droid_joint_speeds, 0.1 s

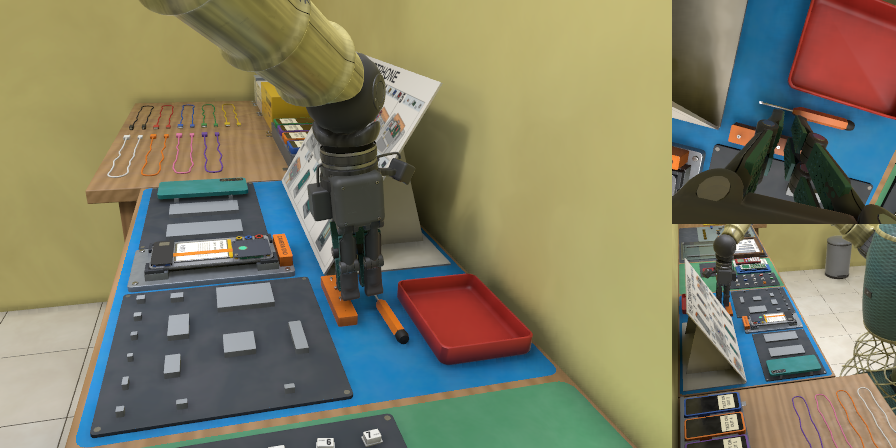R joints 131 22 41 95 -55 -59 52, 806 -102 37, 11 0 -99, -6 -100 0, 13. Torso joints 418. Camera 603 -649 359, 28 88 -39, 96 -29 2

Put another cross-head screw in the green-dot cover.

[-0.02, -0.01, -0.02, 0.00, -0.01, 0.03, 0.01, 0.88, 0.000]
